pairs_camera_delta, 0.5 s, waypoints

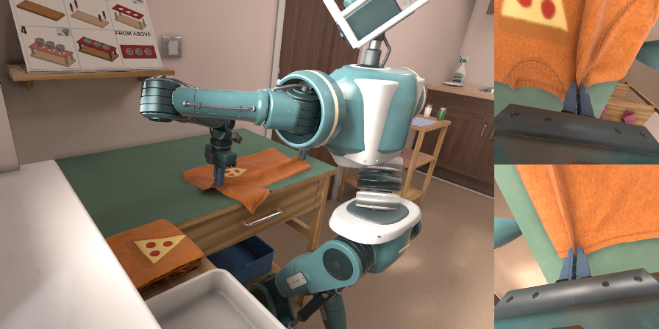R 227 -33 1323, -9 91 41, -64 -37 67, 4. L -94 58 1057, -10 91 40, 64 37 -68, 4. Base. Camera 516, 7 -92 -39

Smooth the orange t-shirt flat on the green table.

R: position x=-5 y=-45 z=-7 rotation rx=+1.4 ry=-0.3 rz=+0.8 grip=+2 | L: position x=-8 y=-46 z=-9 rotation rx=+1.2 ry=-0.6 rz=+1.3 grip=-4 | base forward=+0 left=+0 turn_left=+0.0
